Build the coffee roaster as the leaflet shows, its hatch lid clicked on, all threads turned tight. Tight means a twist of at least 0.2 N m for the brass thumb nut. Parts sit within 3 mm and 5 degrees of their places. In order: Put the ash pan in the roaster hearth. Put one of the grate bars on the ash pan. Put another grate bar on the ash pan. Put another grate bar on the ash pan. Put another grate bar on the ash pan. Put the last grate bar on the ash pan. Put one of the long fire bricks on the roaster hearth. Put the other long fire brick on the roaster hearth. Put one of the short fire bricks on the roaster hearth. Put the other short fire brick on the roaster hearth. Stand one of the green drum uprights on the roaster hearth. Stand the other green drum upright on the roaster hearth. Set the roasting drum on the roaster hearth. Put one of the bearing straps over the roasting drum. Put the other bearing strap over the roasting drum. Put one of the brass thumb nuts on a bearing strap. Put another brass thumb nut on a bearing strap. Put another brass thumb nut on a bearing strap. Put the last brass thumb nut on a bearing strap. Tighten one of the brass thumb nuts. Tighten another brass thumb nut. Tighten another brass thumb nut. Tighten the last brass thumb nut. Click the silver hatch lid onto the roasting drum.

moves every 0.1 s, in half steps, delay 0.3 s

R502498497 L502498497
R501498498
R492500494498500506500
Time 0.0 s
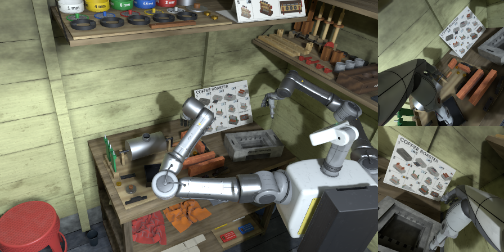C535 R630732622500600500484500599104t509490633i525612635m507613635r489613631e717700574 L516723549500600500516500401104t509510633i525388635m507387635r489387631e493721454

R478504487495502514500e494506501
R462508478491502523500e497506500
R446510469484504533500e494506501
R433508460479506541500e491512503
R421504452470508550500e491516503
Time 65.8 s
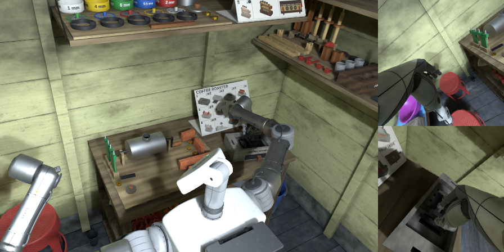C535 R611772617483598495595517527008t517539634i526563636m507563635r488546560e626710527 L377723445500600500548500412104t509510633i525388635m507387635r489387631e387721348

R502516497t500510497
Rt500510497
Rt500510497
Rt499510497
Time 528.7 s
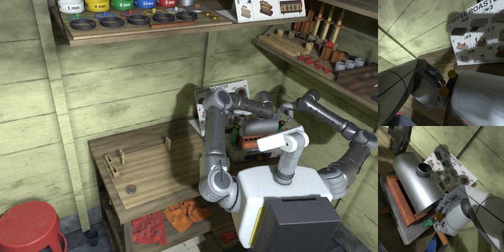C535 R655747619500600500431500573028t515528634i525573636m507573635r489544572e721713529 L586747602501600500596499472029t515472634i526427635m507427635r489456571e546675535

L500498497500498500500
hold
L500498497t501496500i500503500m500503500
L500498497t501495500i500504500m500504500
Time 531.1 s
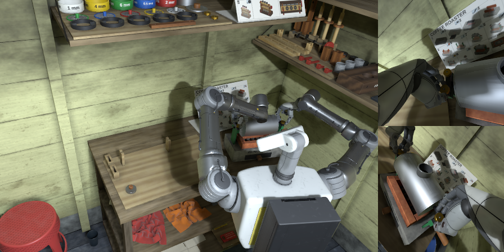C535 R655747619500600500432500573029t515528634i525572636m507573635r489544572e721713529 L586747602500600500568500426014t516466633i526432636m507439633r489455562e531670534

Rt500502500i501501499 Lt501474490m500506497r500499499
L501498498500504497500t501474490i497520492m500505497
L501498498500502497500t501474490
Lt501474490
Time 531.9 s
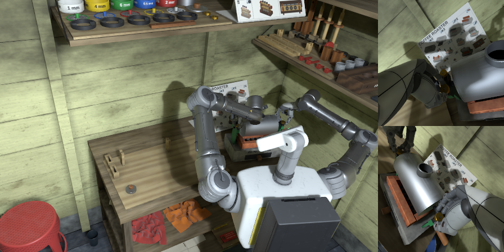C535 R655747619500600500432500573028t515529634i526572635m507573635r489544572e721713529 L586747602500600500550500414013t516465633i525431636m506441633r489454560e525670533

Rt500499500i500504501m500502501 Lt500483495i498514496m500503499
Rt500498500 Lt500496499i500503499m500501500
Ri500504500m500502500 L500498497t500501500i500499500m500499500
hold
Rt500499500 Li500499500m500499500
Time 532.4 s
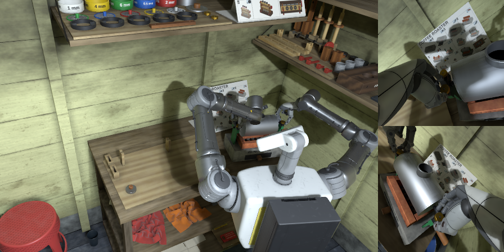C535 R655747619500600500432500573031t515528634i526575636m507575636r489544572e721713529 L586747602500600500550500414014t516466634i525431636m506441633r489454560e525670533

Lt500501500m500498500
Lt500503500i500497500m500496500
Lt499508500i500493499m501486501r500502504
Lt498510500i500490499m501479501r500501506
Li500494499m501483501r500501507
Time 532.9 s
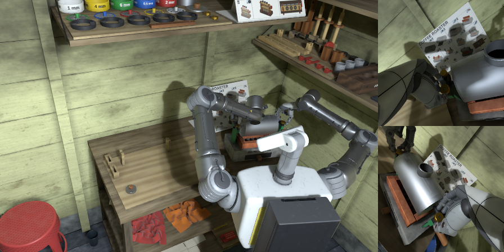C535 R655747619500600500432500573033t515526634i525576635m507575635r489544572e721713529 L586747602500600500550500414018t516468633i525429636m505439633r489454560e525670533

Ri500498500 Lt499503500i500498500m501494501r500501506
Lr500501505
R500492493 L498490496r500501504
R503472482 L496464495i500501500m500501500
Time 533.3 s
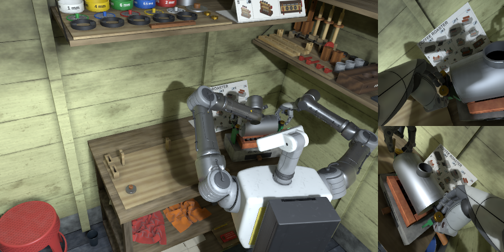C535 R655747619500600500432500573034t515526634i526577635m507575635r489544572e721713529 L586747602500600500550500413042t514477634i525420635m507419634r489455566e525670533

R506460460 L483442486500504500500
R513470419 L447438461500508500500
R512492389 L411444438500510500500e403458450
R483506381498496499500 L395452427500512500500e387462438
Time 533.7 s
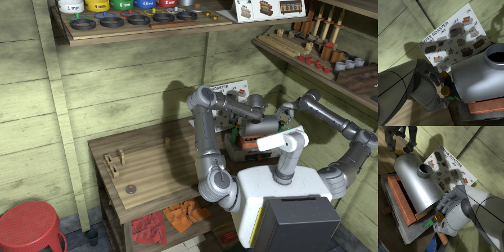C535 R656744617500600500432500573033t515526634i526575635m507575635r489544572e724711527 L586742601500600500550500413040t514477634i525421635m507421635r489456571e523667531

R451516392497494500500 L392458424498512499500e384474432
R421524418497492500500 L389464428498512499500e386484423
R399530439497490500500 L390466431497512500500e391490414
R386530457497490500500 L389466428497512500500e395498405
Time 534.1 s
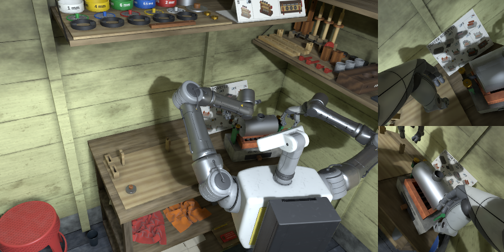C535 R655742594501600501430499572033t515526634i526575635m507575635r489544572e734707514 L568730588500600501543501410040t514477634i525421635m507421635r489456571e499658517

R380528470499490502500 L392464424499512502500e400504396
R377526477500490500500 L390462423499512502500e405512388
R378526486500490500500 L390462423497512500500e413520381
R378528490500492500500 L390464423497512500500e422528375
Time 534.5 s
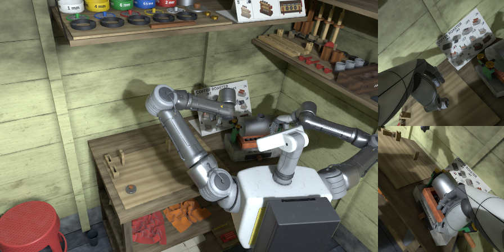C535 R633749582500600500426500567033t515526634i526575635m507575635r489544572e726714524 L544723573501600501534501406040t514477634i525421635m507421635r489456571e475658496

R378528493502492501500 L392462424499512502500
R378528493502490501500 L392462424499512502500
R380528494502490501500 L393462426497512500500
R381528492502492501500 L397466428497512500500
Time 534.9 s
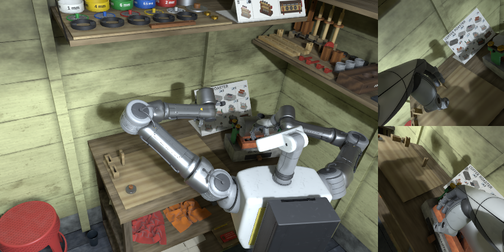C535 R606755580501600500422501562033t515526634i526575635m507575635r489544572e706723541 L521715557500600501525501403040t514477634i525421635m507421635r489456571e457664468

R383526494500492503500 L405474434499510502500
R381526495500490503500e393516530 L426490446499508502500
R383528496502490501500 L449502462499506502500
R383528496502492501500 L477502481
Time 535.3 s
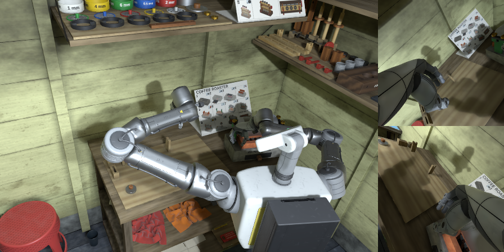C535 R582761579501600500418501557033t515526634i526575635m507575635r489544572e689728549 L500709544501600501517501402040t514477634i525421635m507421635r489456571e450673448

R383528496500492503500 L495500494
R383526496500490503500 L503498500
R383528496502490501500
R381526495503492502500
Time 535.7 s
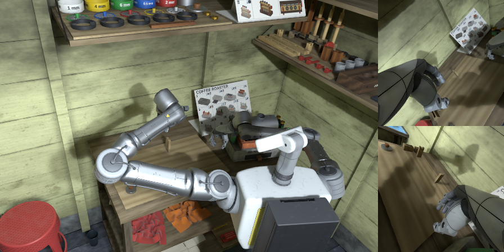C535 R552768578501600500414501550033t515526634i526575635m507575635r489544572e658732555 L488708535500600501513501401040t514477634i525421635m507421635r489456571e448681435

R384528495502492504500
R390528497502492504500
R408530499502494501500e402500469
R435532499502496501500e426500473
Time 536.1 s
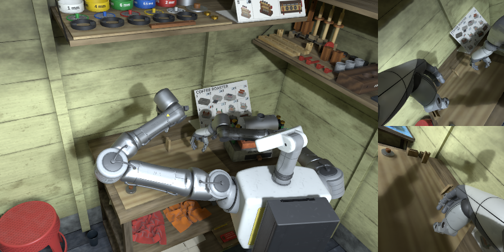C535 R526774577501600500410501544033t515526634i526575635m507575635r489544572e633733552 L488708535500600500513500401040t514477634i525421635m507421635r489456571e448681435

R464528499
R486514502502498504500
R500502503
hold
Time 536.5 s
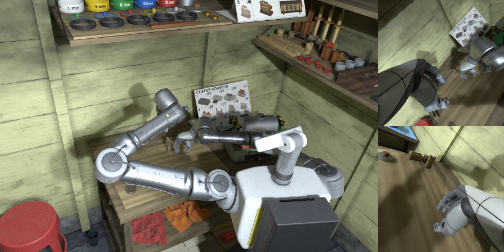C535 R507781576502600499408502540033t515526634i526575635m507575635r489544572e616734547 L488708535500600500513500401040t514477634i525421635m507421635r489456571e448681435

hold
hold
hold
L505498496
